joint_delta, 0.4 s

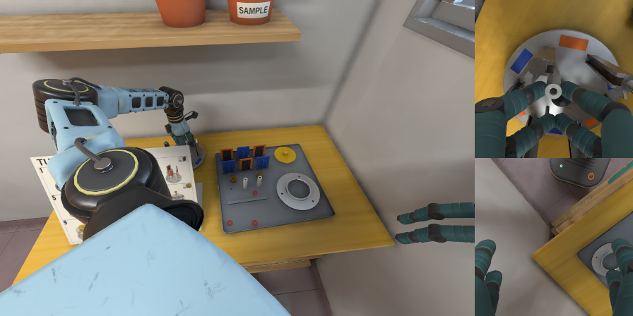R joints -46 147 65 111 -56 80 139, 402 -98 1161, 0 0 -100, -29 96 0, 112, tips 19 -66 131, 19 66 131, -19 66 131, -19 -66 131. L joints 87 99 -115 79 -85 63 -110, 294 640 891, -1 1 -100, 2 -100 -1, 10, tips 19 13 131, 19 -14 131, -19 -5 128, -19 7 128. Torso joints 772. Base. Head 49 50. Camera 103 61 1468, 42 49 -77, 76 -65 0

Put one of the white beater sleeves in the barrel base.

Ri500500500m500500500 L500500500500500500500505t500503500i500497500m500497500r500503500 E499500
